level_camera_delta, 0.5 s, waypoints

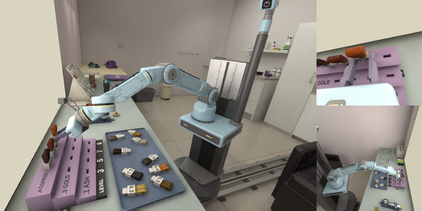R -338 328 493, -77 56 -31, -37 1 93, 28. Base. Camera 1215, 3 35 94, 100 -9 0

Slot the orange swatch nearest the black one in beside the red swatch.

R500505501501500500492 B500500500
